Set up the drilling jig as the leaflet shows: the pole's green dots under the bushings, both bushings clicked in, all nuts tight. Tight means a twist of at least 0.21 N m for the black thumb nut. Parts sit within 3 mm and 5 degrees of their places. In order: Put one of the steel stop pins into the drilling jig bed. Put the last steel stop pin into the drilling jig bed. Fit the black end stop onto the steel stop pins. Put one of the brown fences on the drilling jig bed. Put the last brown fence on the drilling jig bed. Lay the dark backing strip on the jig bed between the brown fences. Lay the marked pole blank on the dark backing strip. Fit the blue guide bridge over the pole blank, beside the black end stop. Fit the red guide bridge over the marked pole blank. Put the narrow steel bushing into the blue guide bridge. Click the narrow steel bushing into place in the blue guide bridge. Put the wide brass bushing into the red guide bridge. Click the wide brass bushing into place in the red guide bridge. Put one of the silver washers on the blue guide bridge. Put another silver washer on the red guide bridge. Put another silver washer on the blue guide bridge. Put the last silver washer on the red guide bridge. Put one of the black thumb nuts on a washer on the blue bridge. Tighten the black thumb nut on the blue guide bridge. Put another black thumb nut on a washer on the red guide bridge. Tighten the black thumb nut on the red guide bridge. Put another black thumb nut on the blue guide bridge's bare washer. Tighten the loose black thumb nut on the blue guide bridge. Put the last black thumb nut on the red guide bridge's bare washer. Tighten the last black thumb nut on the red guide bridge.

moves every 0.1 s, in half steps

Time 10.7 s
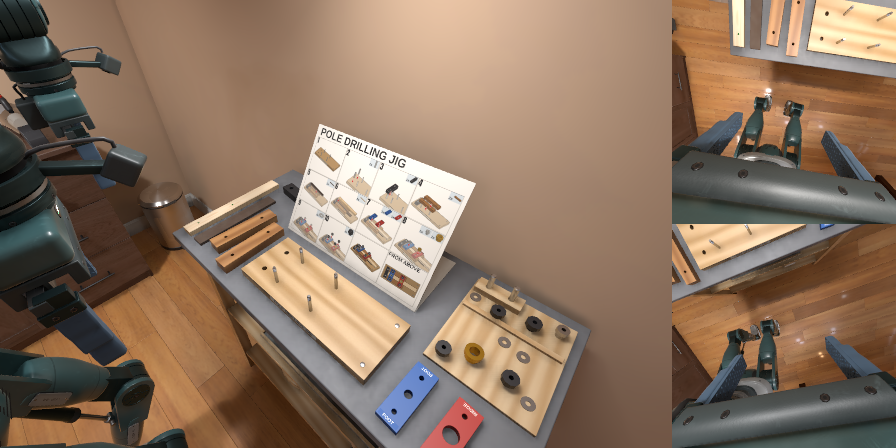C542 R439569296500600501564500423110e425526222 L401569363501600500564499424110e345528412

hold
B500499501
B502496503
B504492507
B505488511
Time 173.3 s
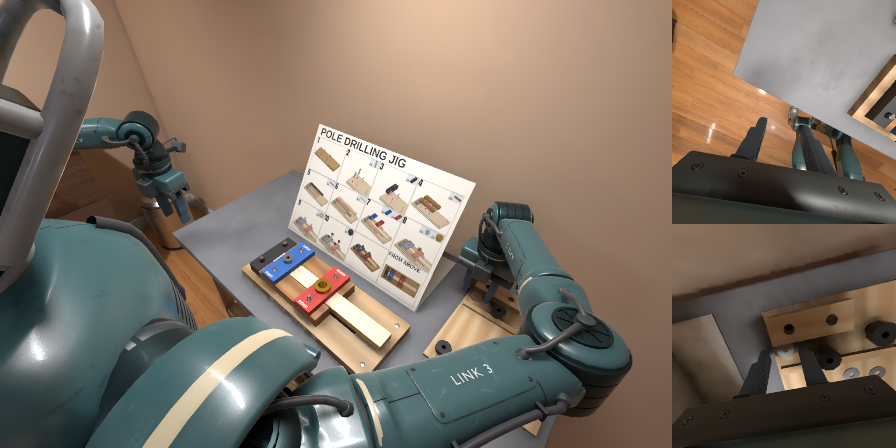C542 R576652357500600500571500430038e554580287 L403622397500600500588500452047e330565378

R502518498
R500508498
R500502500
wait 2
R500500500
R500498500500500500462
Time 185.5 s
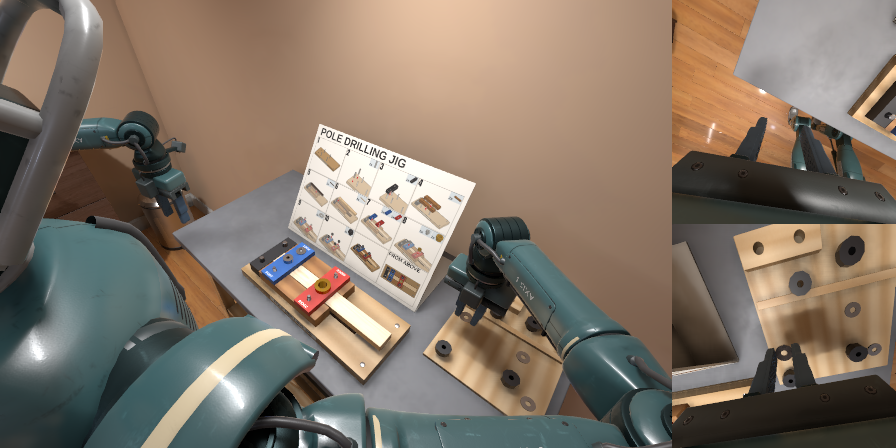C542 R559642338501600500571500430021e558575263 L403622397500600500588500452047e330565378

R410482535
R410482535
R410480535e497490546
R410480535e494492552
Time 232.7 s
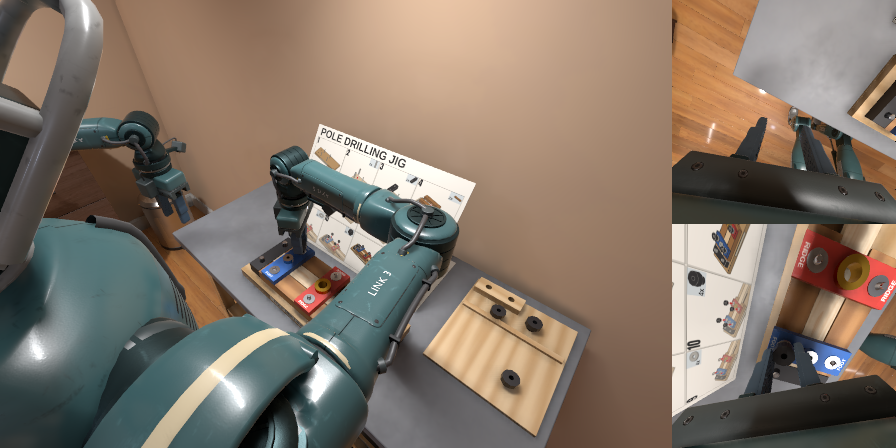C542 R477636383499600500467500405028e526578326 L403622397500600500588500452047e330565378

R500500502498608500500e498516498
R500500502500608502500
R498500502500608502500
R500500502498610502500
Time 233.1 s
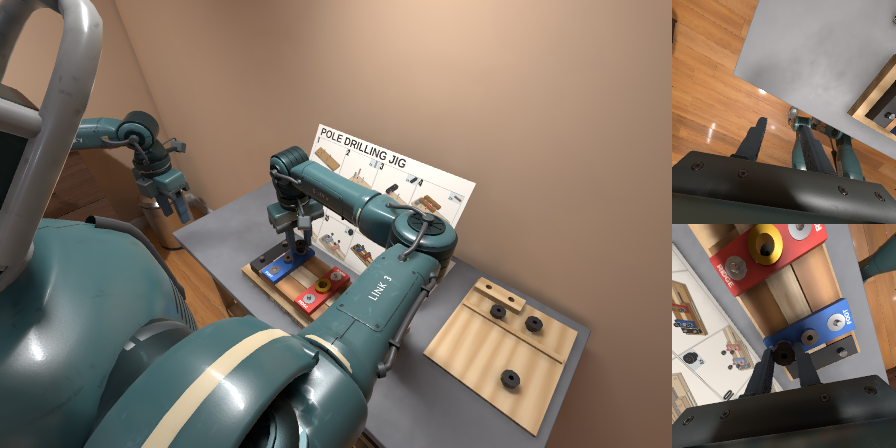C542 R477636383499600500408499460028e525580326 L403622397500600500588500452047e330565378

R500500502498610502500
R500500502500608500500
R500500502500608500500
R500500502500608500500
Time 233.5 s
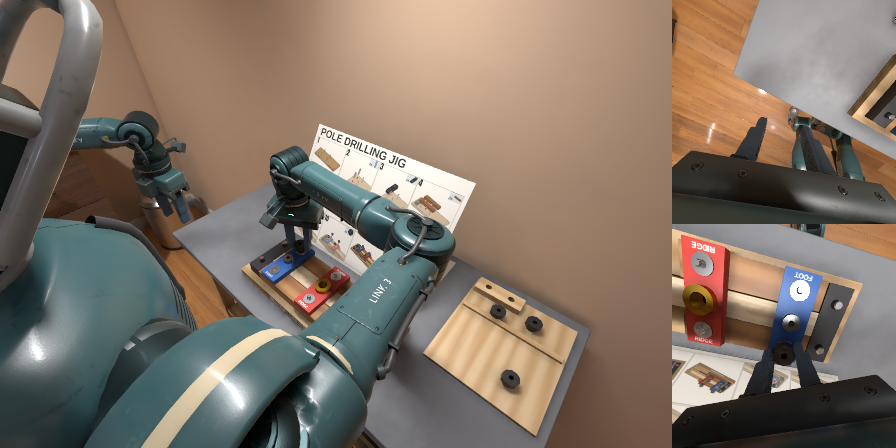C542 R477636383499600500405499531028e525582326 L403622397500600500588500452047e330565378

R500500502500608500500
R500500502500608500500
R500498502500608500500
R500498502500610502500
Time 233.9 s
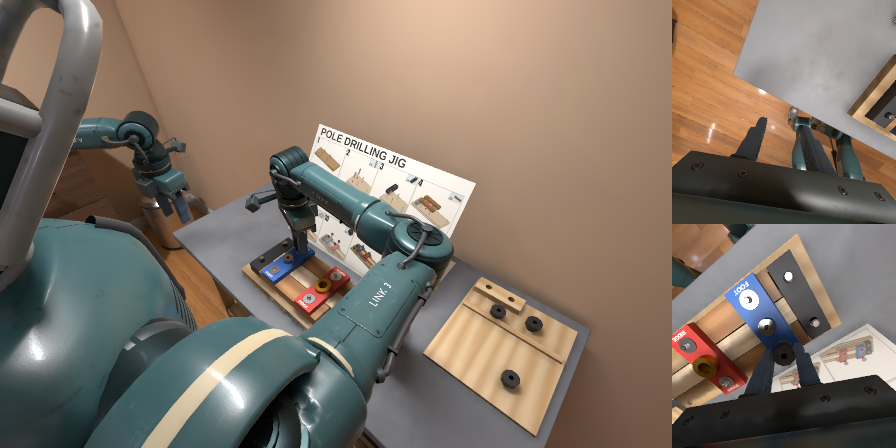C542 R477636383499600500468500595028e525585325 L403622397500600500588500452047e330565378

R500498502500610502500
R500498502500608500500
R500498502498600500500
R500498502500562502500
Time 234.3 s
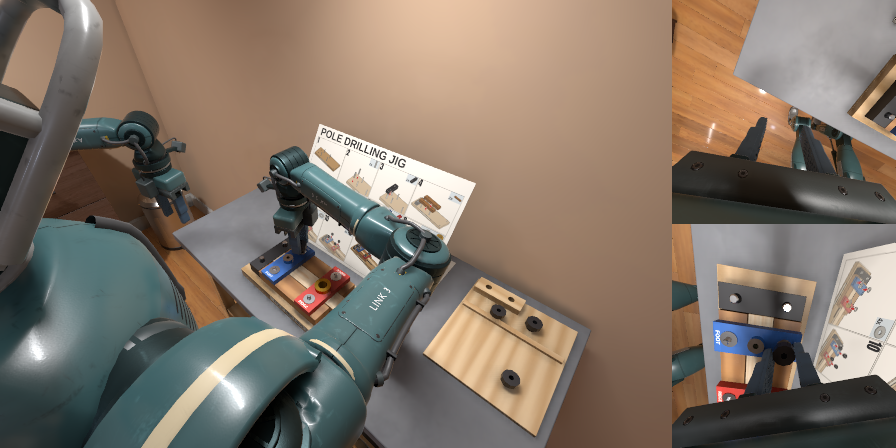C542 R477636383499600500539500592028e524587325 L403622397500600500588500452047e330565378

R500498502500522500500
hold
hold
R500498502500500500510
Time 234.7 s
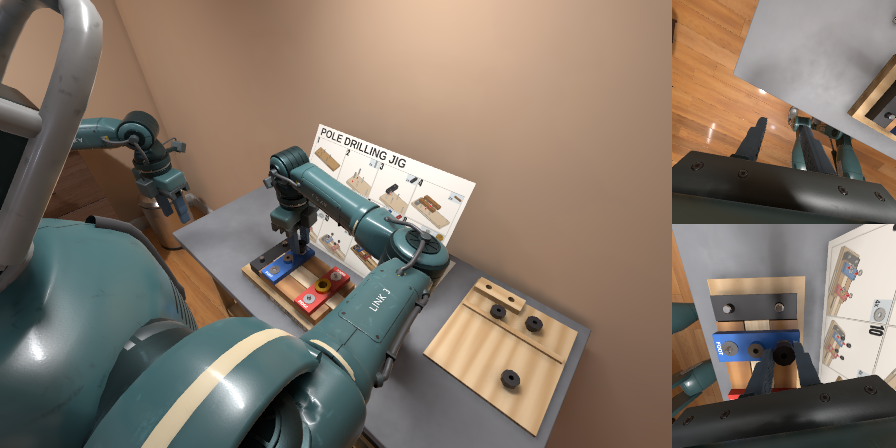C542 R477636383499600500555501583028e524588325 L403622397500600500588500452047e330565378

R500498502500500500507
hold
R500500500500498500500
R500502500500490500500
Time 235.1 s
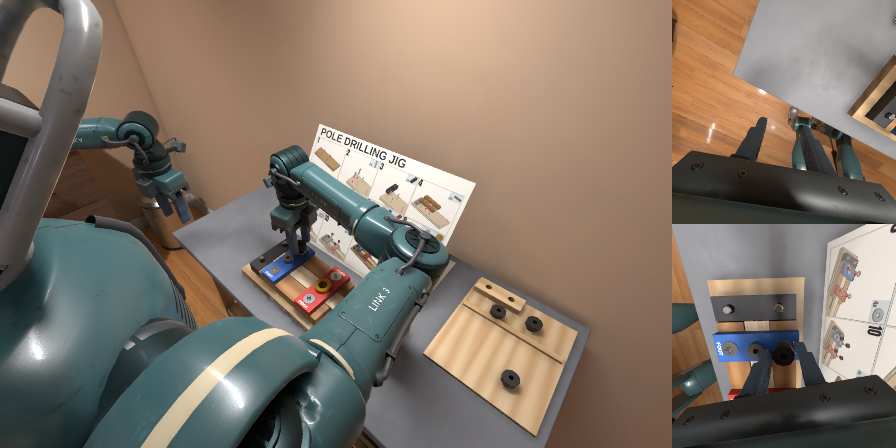C542 R477636383499600500555501583035e524587325 L403622397500600500588500452047e330565378

R500502500500454500500
R500500498500414500500
R500500498500396500500
R500500500502392500500
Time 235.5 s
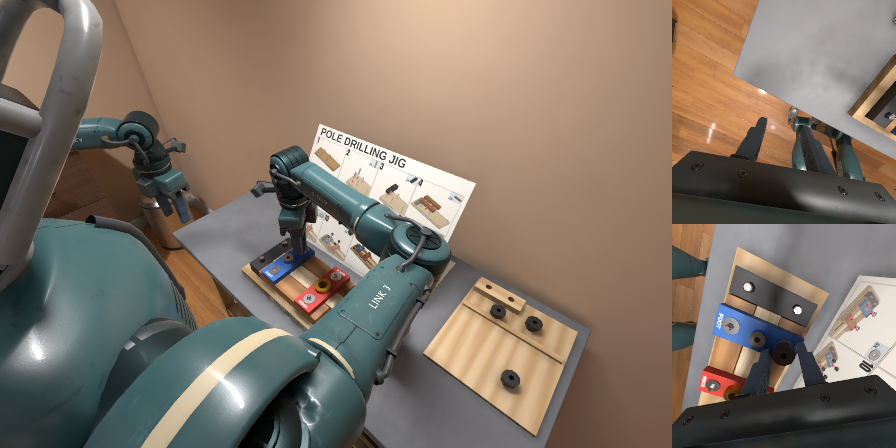C542 R477636383499600500513501599035e524585325 L403622397500600500588500452047e330565378

R500500500502392500500
R500500500500392500500
R500500500500392500500
R500500500502390500500
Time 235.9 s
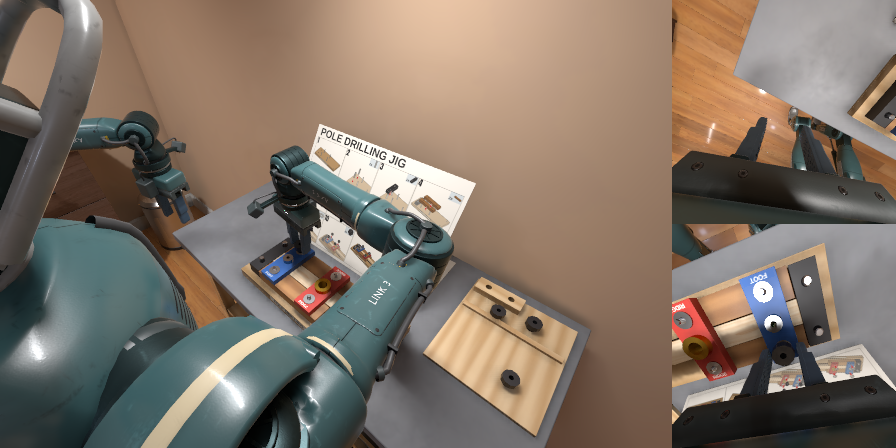C542 R477636383499600500428500570035e525583326 L403622397500600500588500452047e330565378

R500500500502392500500
R500500500500392498500
R500500500500392498500
R500500500502392500500
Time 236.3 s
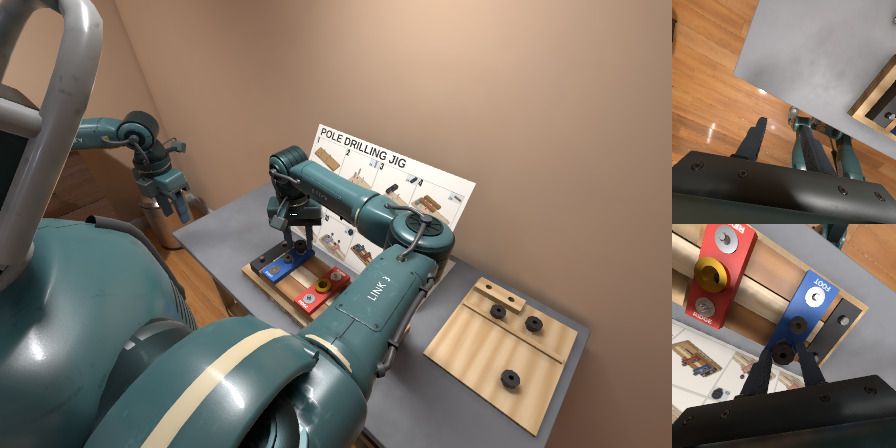C542 R477636383500600500400500504035e525581326 L403622397500600500588500452047e330565378

R500500498502392502500
R502500500500392500500
R502500500500392498500
R500500500500392500500
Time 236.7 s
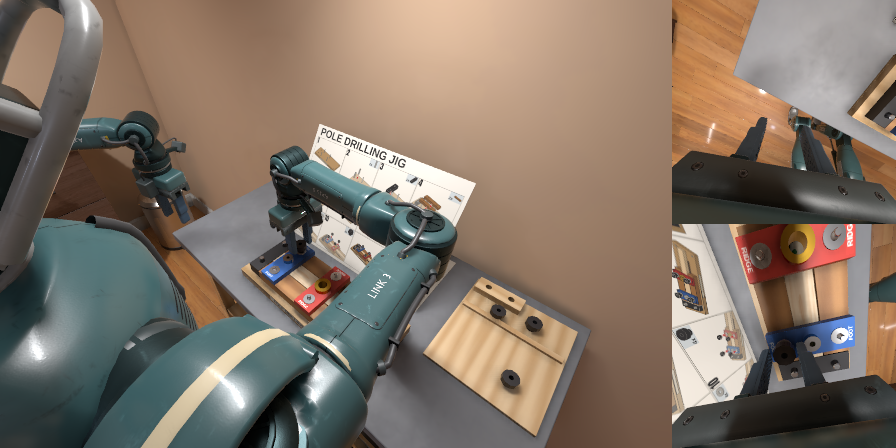C542 R477636383499600500429499429035e525579326 L403622397500600500588500452047e330565378

R500500500500392500500
R500500500502392500500
R498500500502392500500
R500500500500392500500
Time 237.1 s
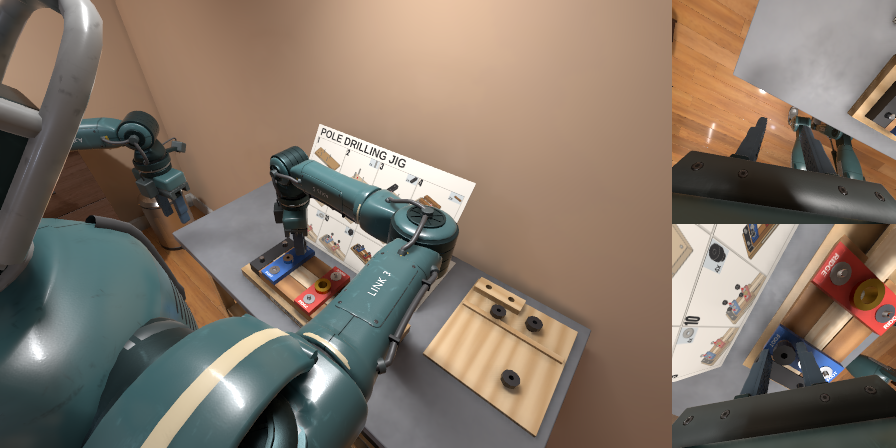C542 R477636383499600500515501401035e526577326 L403622397500600500588500452047e330565378

R500500500500392500500
R500500500500392500500
R500500500500392500500
R500500500500392500500
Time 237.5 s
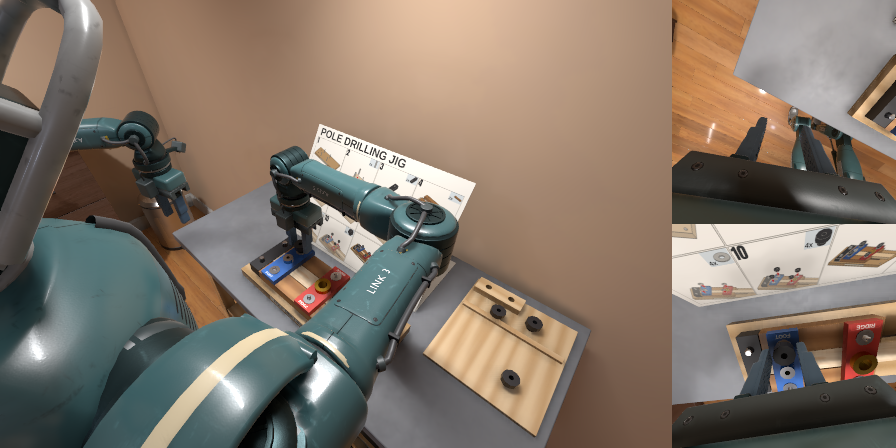C542 R477636383499600500583501444035e525576326 L403622397500600500588500452047e330565378

R500500500502392500500
R500500500502392500500
R502500500500392500500
R500500500500398500500
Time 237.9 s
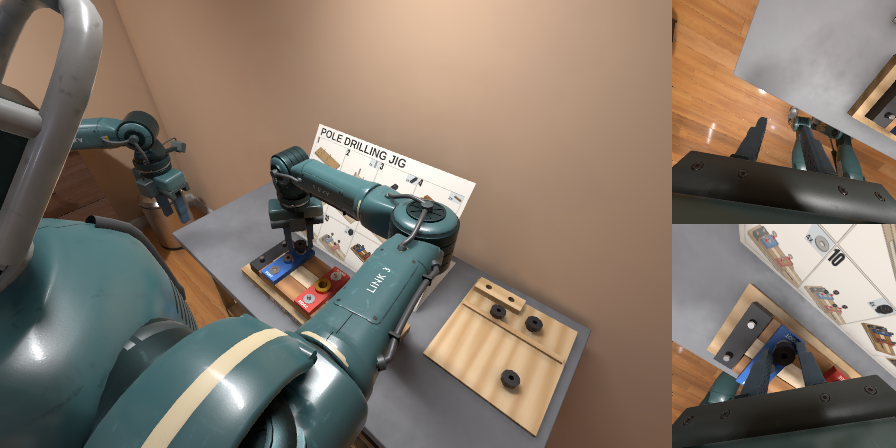C542 R477636383499600500597501524035e526575326 L403622397500600500588500452047e330565378

R500500500500438500500
R500500500500480498500
hold
R500500500500500500500
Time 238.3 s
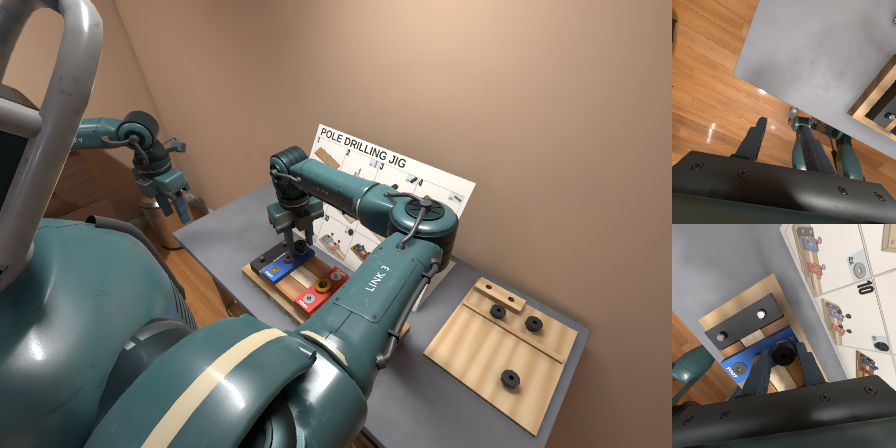C542 R477636383499600500587501550035e525575327 L403622397500600500588500452047e330565378

hold
hold
R500500500500500500465
hold
hold
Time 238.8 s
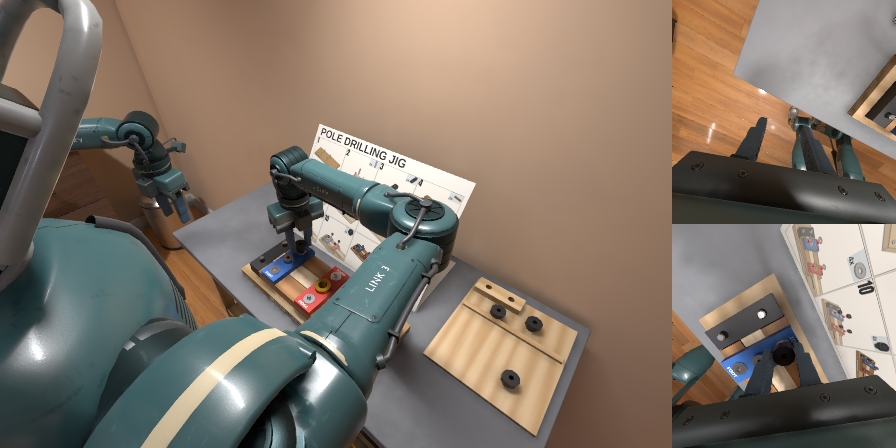C542 R477636383499600500587501550029e525575326 L403622397500600500588500452047e330565378

R500500500
R500500500500508500500
R500500500500546500500
R500500500500588500500
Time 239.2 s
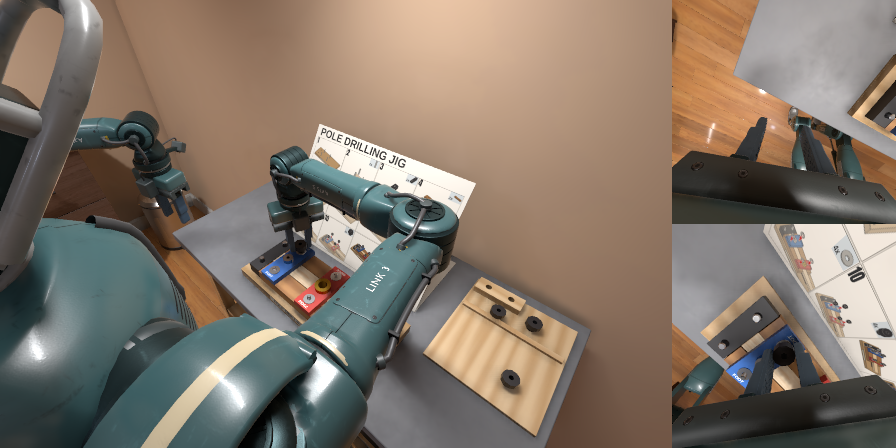C542 R477636383499600500596501527028e525575326 L403622397500600500588500452047e330565378

R500500500500604500500
R500500500500606500500
R500500500498608500500
R500500500498610500500
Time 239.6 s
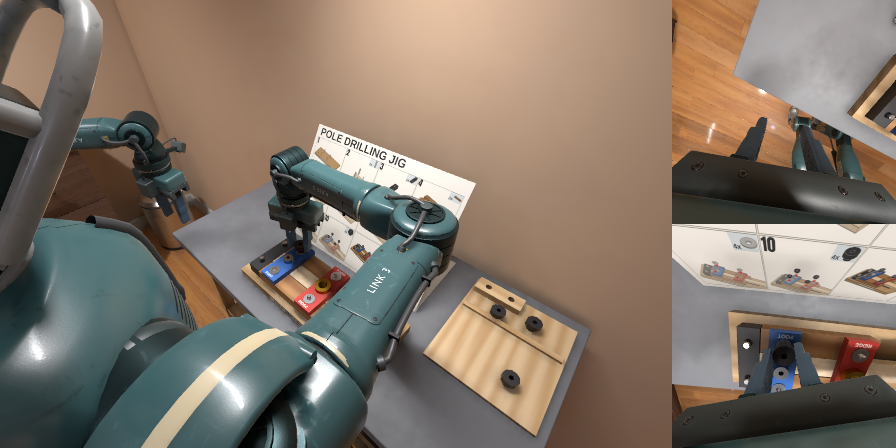C542 R477636383499600500585501448028e525576326 L403622397500600500588500452047e330565378

R500500500500608500500
R500500500500608500500
R500500500500610500500
R498500500498608500500
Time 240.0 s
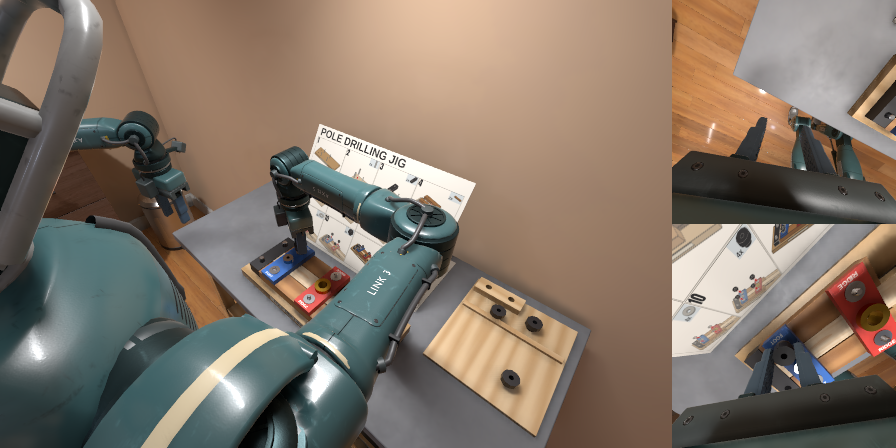C542 R477636383499600500519500402028e526577326 L403622397500600500588500452047e330565378

R498500500498608500500
R498500500500608502500
R498500500500608502500
R498500502498608502500
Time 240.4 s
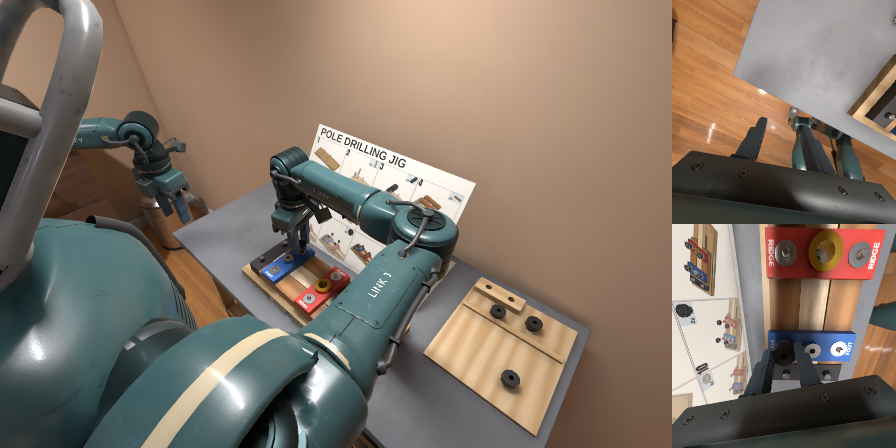C542 R477636383499600500449500414028e526578326 L403622397500600500588500452047e330565378

R498500502498608502500
R500500502500610502500
R500500502500608502500
R500500502500608502500
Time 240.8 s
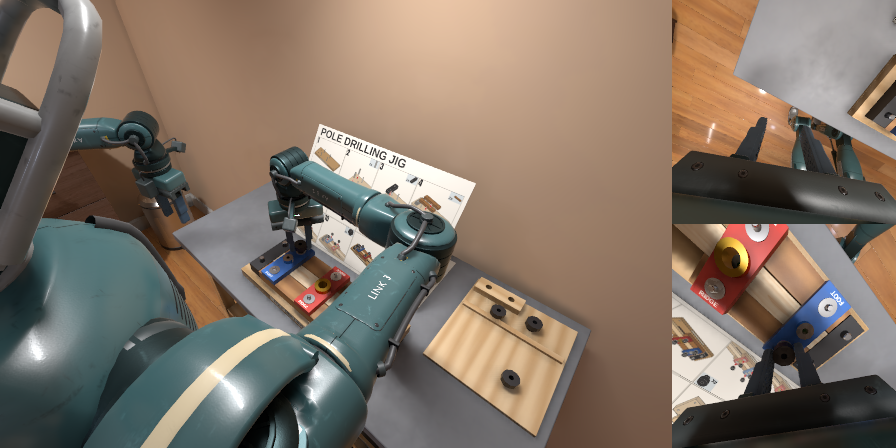C542 R477636383500600500401500490028e525580326 L403622397500600500588500452047e330565378

R500500502500610502500
R500498502500608502500
R500498502500608502500
R500498502500608502500
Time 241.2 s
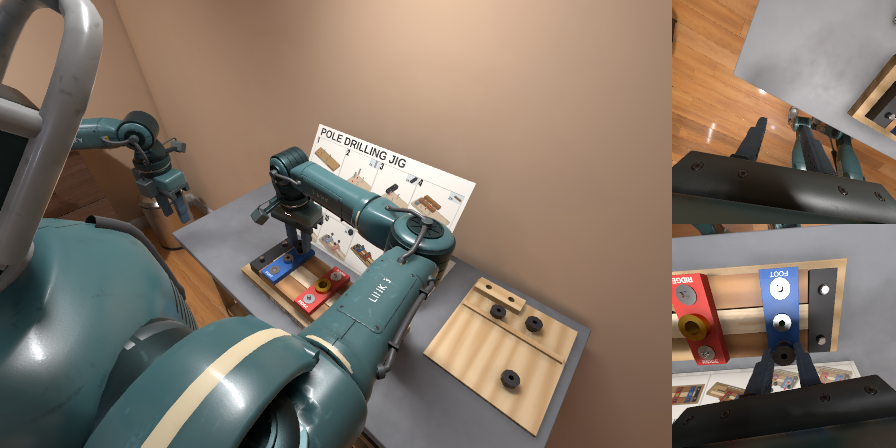C542 R477636383499600500425500567028e525582326 L403622397500600500588500452047e330565378

R500498502500608502500
R500498502500608500500
R500498502500610500500e496520497
R500498502500608500500
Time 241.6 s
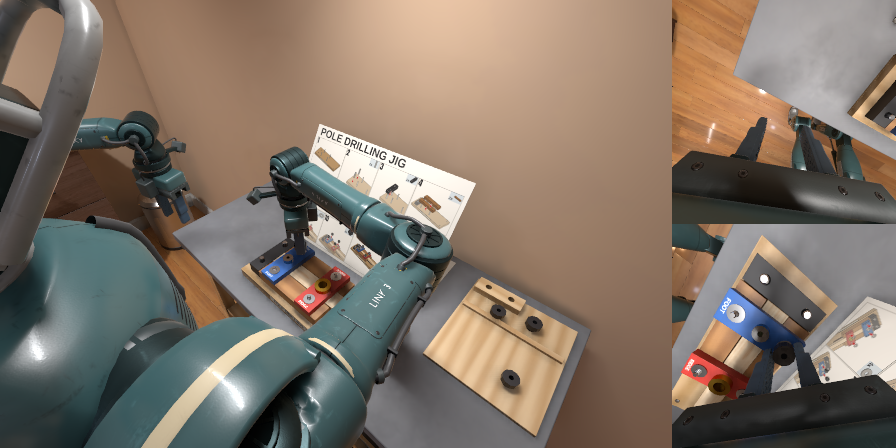C542 R477636383499600500499500600028e525585325 L403622397500600500588500452047e330565378

R500498502500608500500
R500498502500602502500
R500498502500562502500
hold
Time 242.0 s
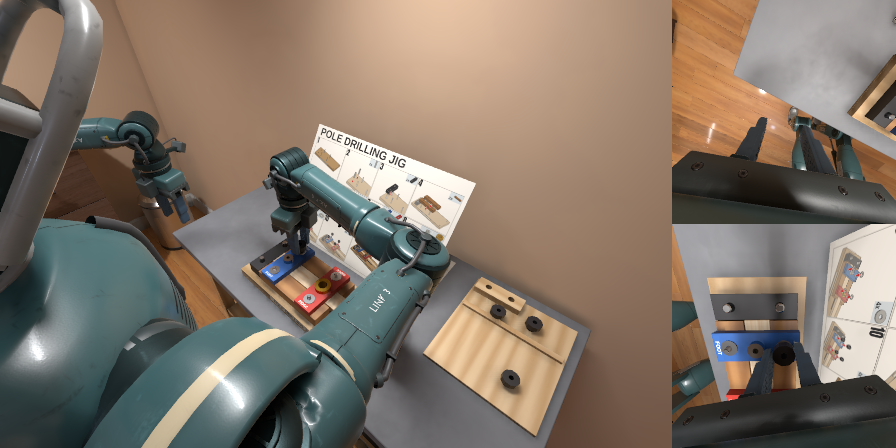C542 R477636383499600500554500584028e524588325 L403622397500600500588500452047e330565378

hold
R500498502500500500500
hold
hold
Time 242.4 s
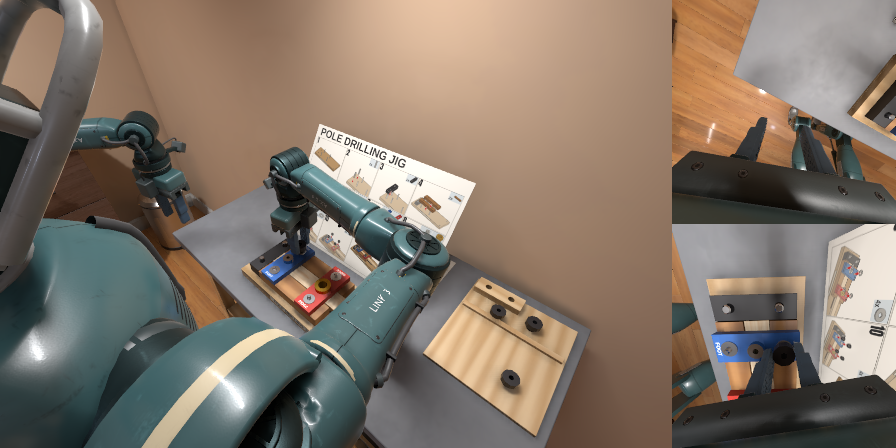C542 R477636383499600500555500584028e524588325 L403622397500600500588500452047e330565378

R500498502500500500510
R500498502500500500506
hold
hold
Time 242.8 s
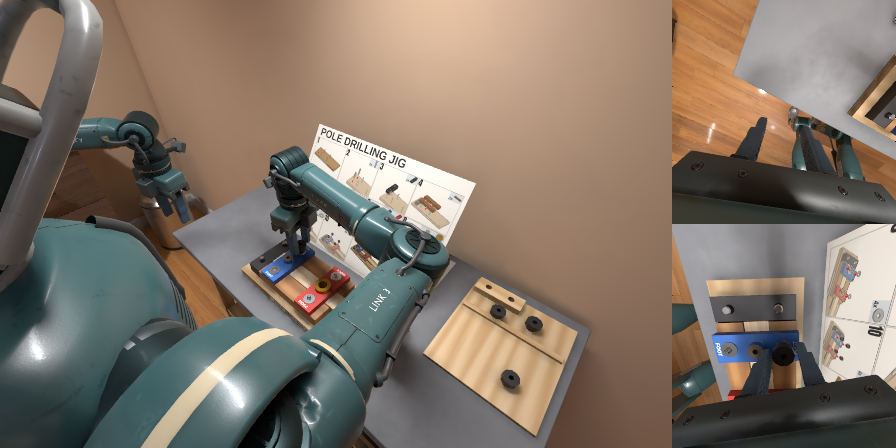C542 R477636383499600500555500583034e524588325 L403622397500600500588500452047e330565378

R500500500500490500500
R500500500500452500500
R500500498500414500500
R500502498500396500500
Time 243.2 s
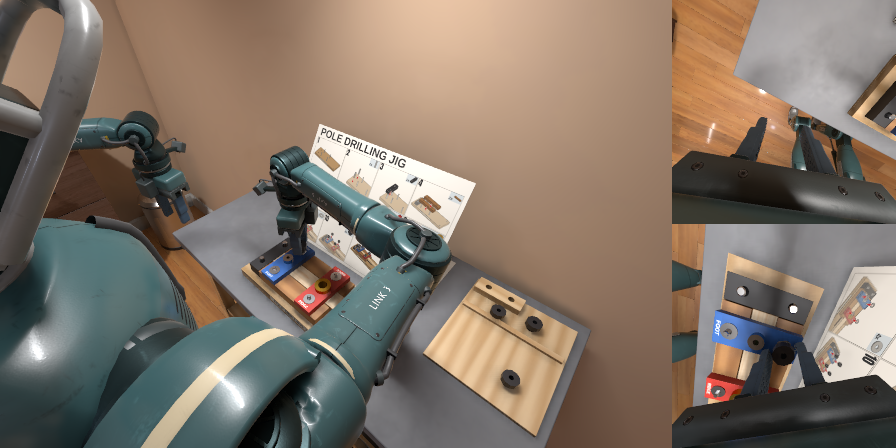C542 R477636383499600500513500599034e524586325 L403622397500600500588500452047e330565378

R500502500500392500500
R500500500500392500500
R500498500500392500500
R500500500502392500500
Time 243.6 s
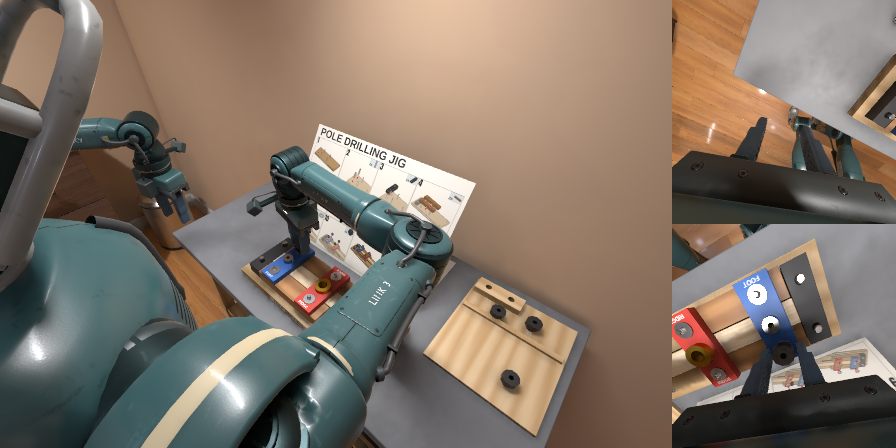C542 R477636383499600499436500577034e525584326 L403622397500600500588500452047e330565378

R500500500502392500500
R500500500502392500500
R500500500500392498500
R500500500500392498500
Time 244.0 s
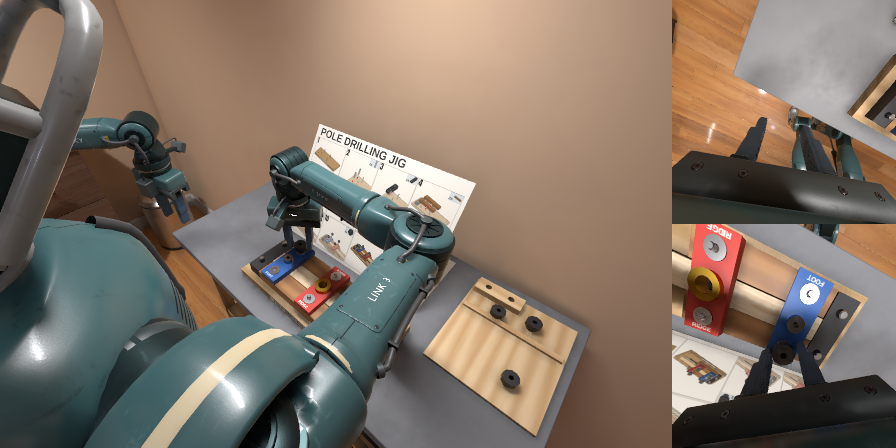C542 R477636383499600500401499515034e525581326 L403622397500600500588500452047e330565378

R500500500502392500500
R500500500502392502500
R500500500500392500500
R502500500500392500500
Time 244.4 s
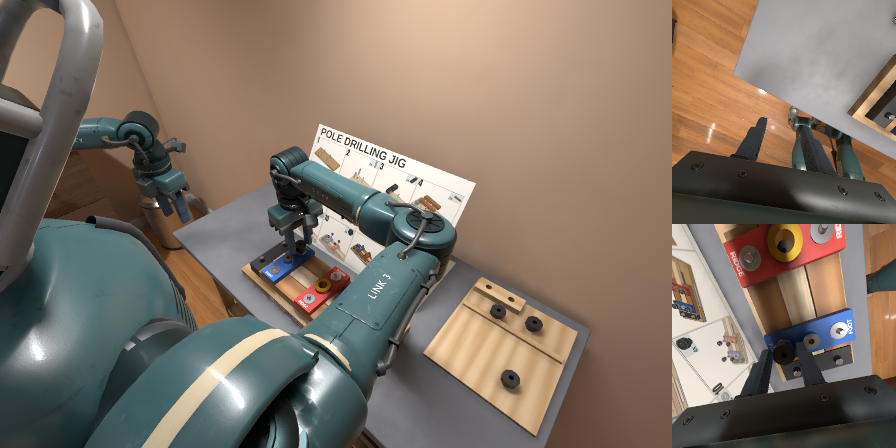C542 R477636383499600500423499437034e525579326 L403622397500600500588500452047e330565378

R500500500500392500500
R500500500502392500500
R500500500502392500500
R500500498500392500500
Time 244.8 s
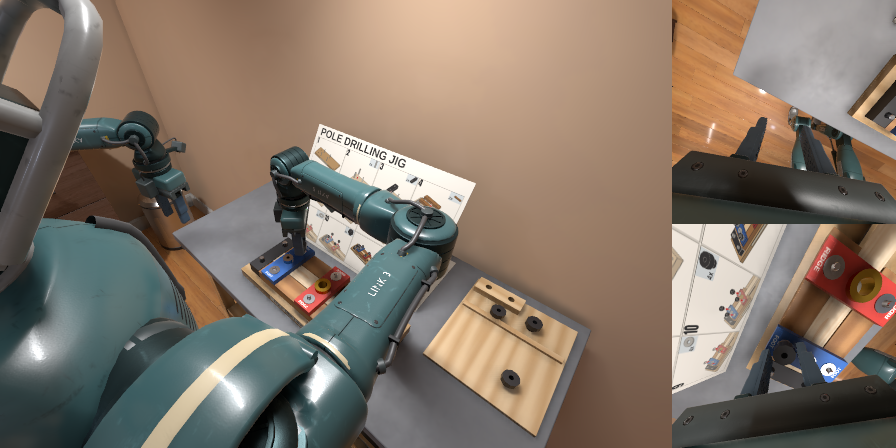C542 R477636383499600500505500400034e525578326 L403622397500600500588500452047e330565378

R500500500500394500500
R500500500500392500500
R500500500500392500500
R500500500502392500500
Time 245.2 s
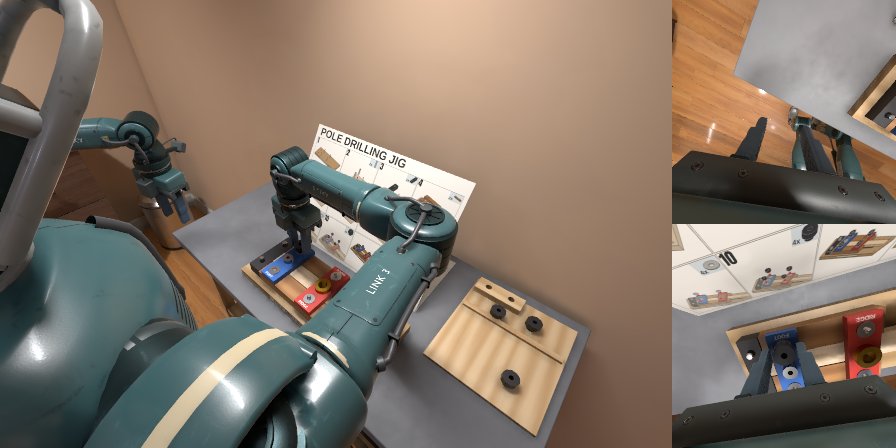C542 R477636383499600500577501436034e525577326 L403622397500600500588500452047e330565378

R500500500502390500500
R500500500500392500500
R500500500500392500500
R500500500502392500500
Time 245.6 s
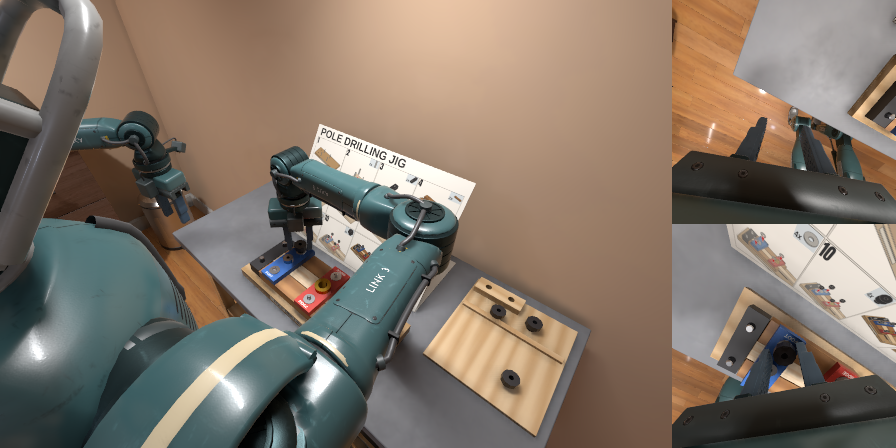C542 R477636383499600500599501514034e525576326 L403622397500600500588500452047e330565378

R500500500502400500500
R500500500500438500500
R500500500
R500500500500496498500
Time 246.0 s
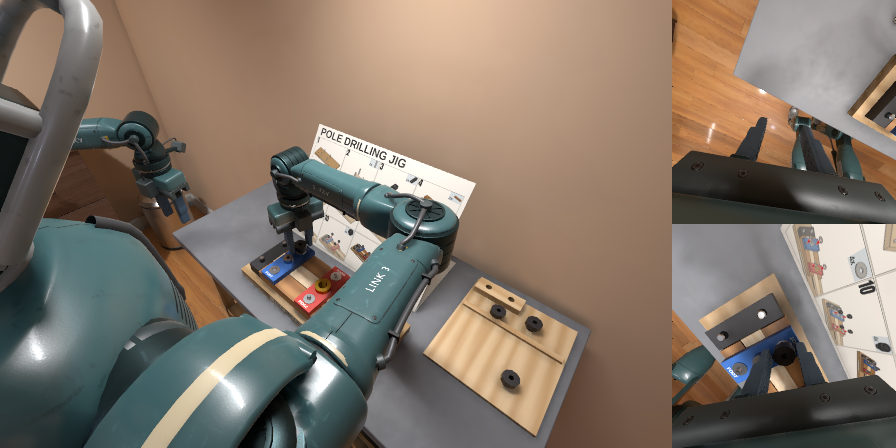C542 R477636383499600500587501550034e526575326 L403622397500600500588500452047e330565378

hold
R500500500500500500465
hold
hold
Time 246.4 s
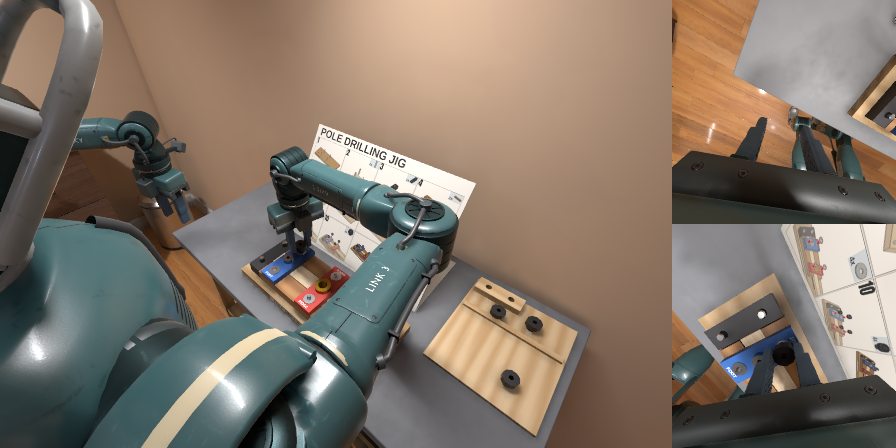C542 R477636383499600500587501550027e525575326 L403622397500600500588500452047e330565378

hold
R500500500500508500500
R500500500500544500500
R500500500500584500500
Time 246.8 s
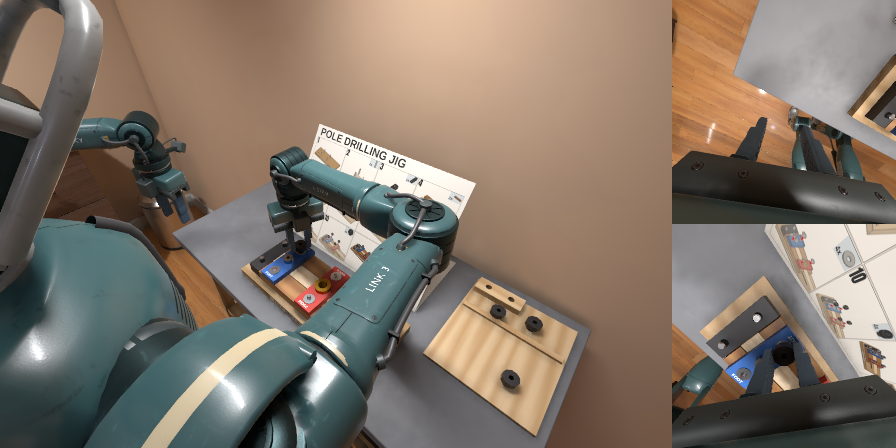C542 R477636383499600500593501537027e525575326 L403622397500600500588500452047e330565378

R500500500500600500500
R500500500500602500500
R500500500498602502500
R500500500498602502500
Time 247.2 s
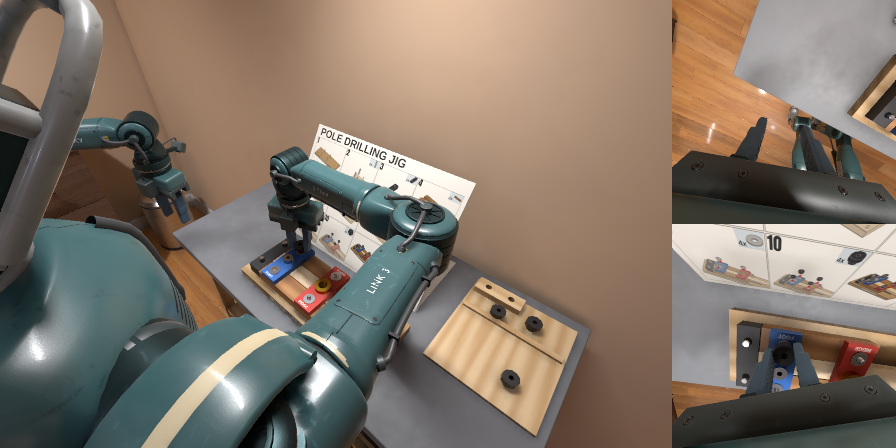C542 R477636383499600500588501453027e525576326 L403622397500600500588500452047e330565378

R500500500500604500500
R500500500500604500500
R498500500500602500500
R498500500500602502500
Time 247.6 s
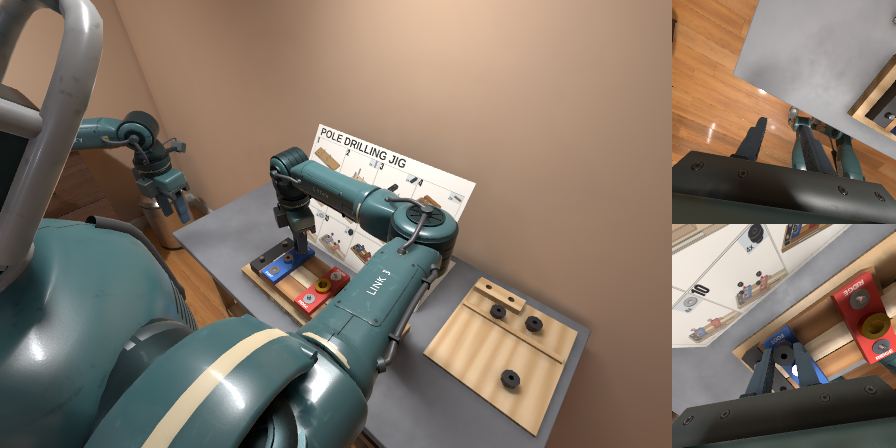C542 R477636383499600500529500404027e525577326 L403622397500600500588500452047e330565378

R498500500500602502500
R498500500498604502500
R498500500498604502500
R498500502500604500500
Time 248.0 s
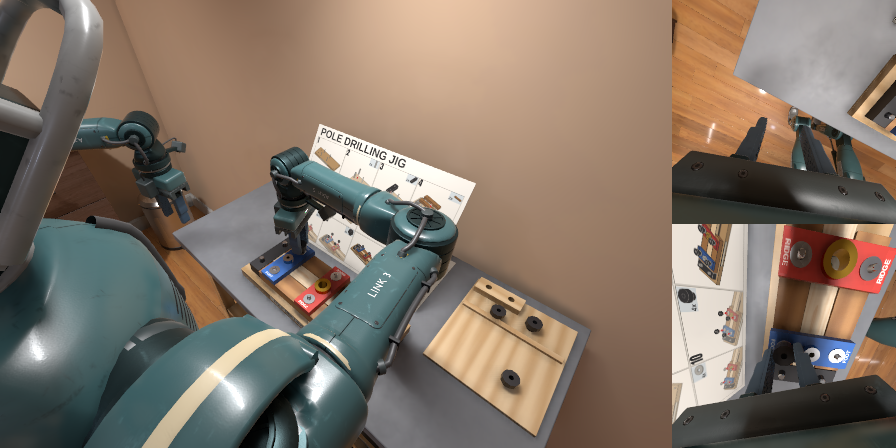C542 R477636383499600500461500408027e525578326 L403622397500600500588500452047e330565378

R500500502500604500500
R500500502500598502500
R500500500500564502500
hold
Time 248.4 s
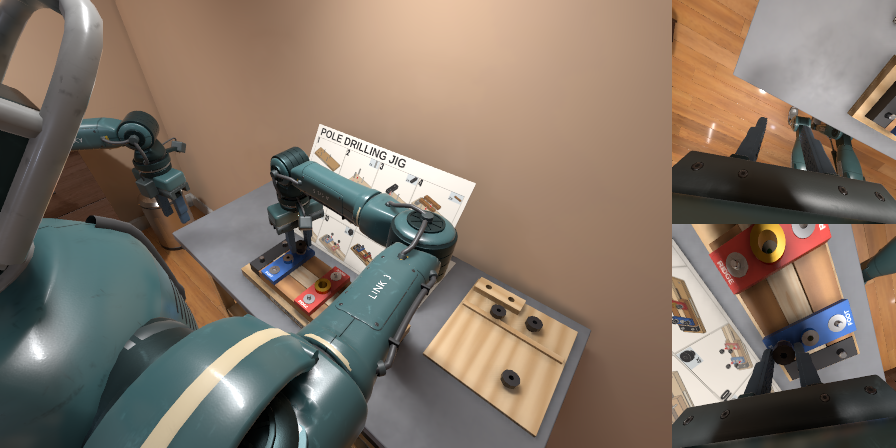C542 R477636383499600500414499449029e525580326 L403622397500600500588500452047e330565378

R500500500
hold
R500500500500508500500
R500500500498528500500
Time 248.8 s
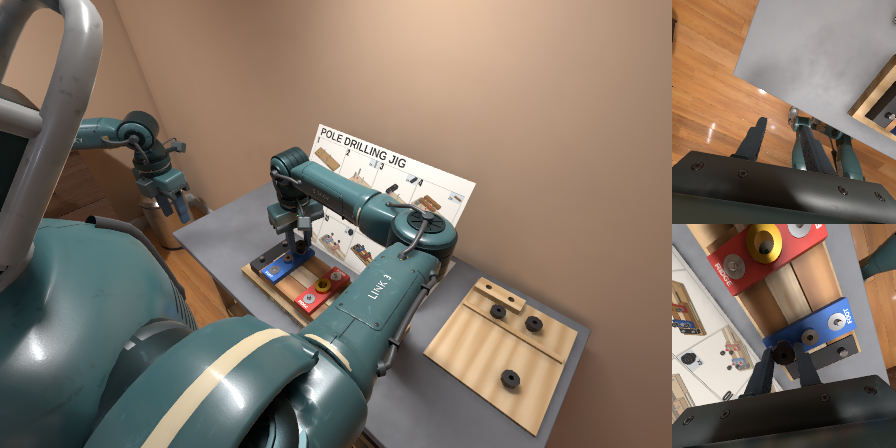C542 R477636383499600500412499453029e525580326 L403622397500600500588500452047e330565378

R500500500498544500500
R500500500500532500500
hold
hold
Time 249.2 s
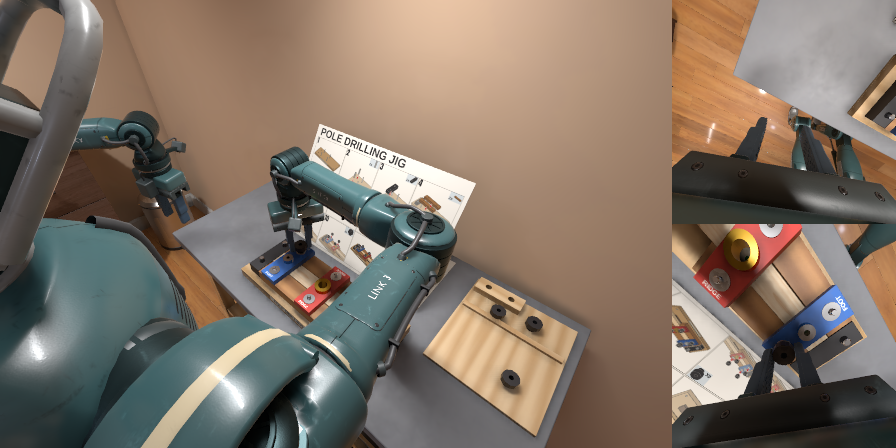C542 R477636383499600500405499469029e525580326 L403622397500600500588500452047e330565378

R500500500500526500500
R500500500500544500500
R500500500500532500500
hold
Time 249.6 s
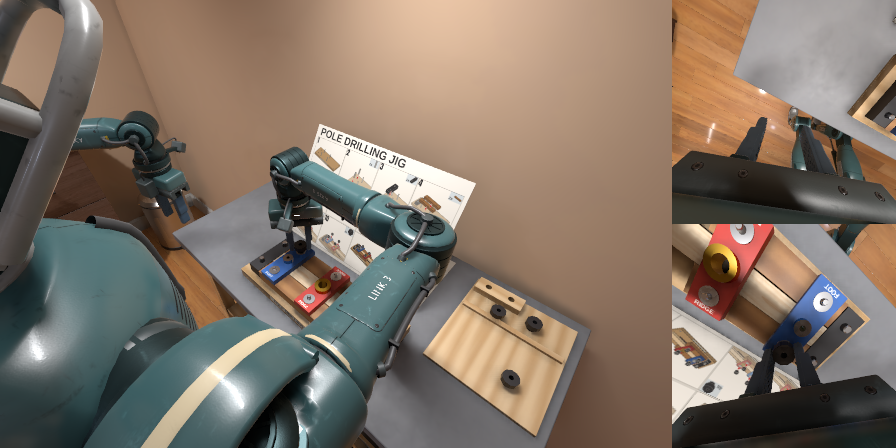C542 R477636383499600500400499491028e525580326 L403622397500600500588500452047e330565378

hold
R500500500498522500500
R500500500498542500500
R500500500500530500500
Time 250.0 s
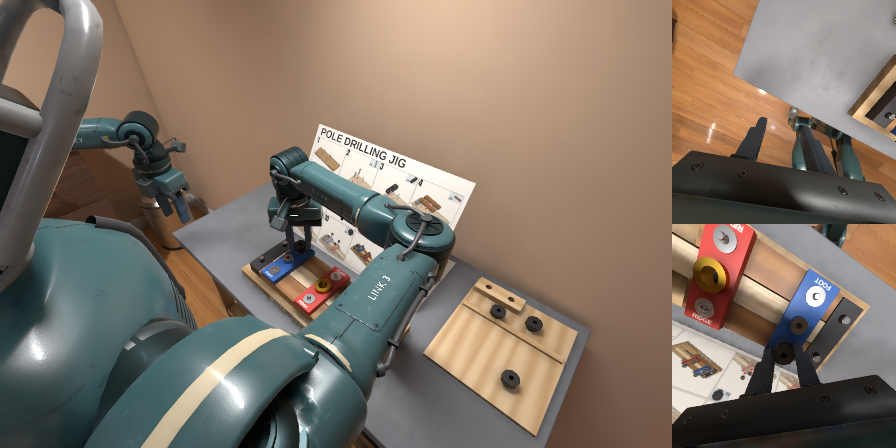C542 R477636383500600500400500507027e525581326 L403622397500600500588500452047e330565378

hold
R498500500500508502500
hold
hold
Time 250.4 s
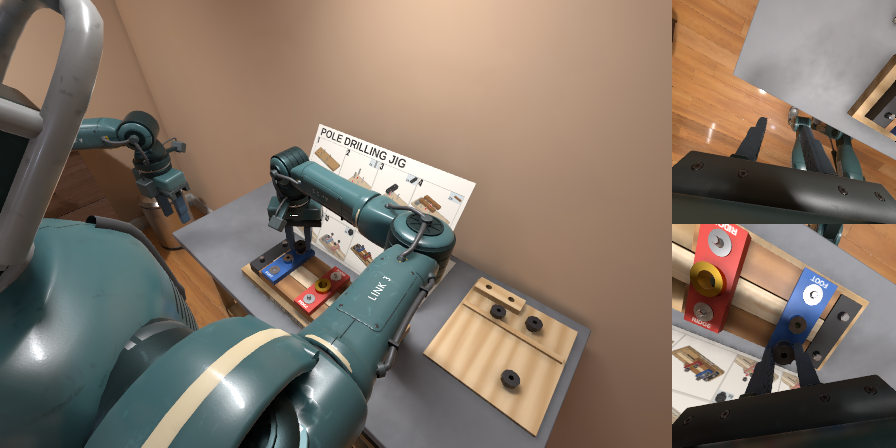C542 R477636383499600500400499510027e525581326 L403622397500600500588500452047e330565378

R500500500500528500500
R500500500500546500500
R498500500500534500500
R498500500500514500500
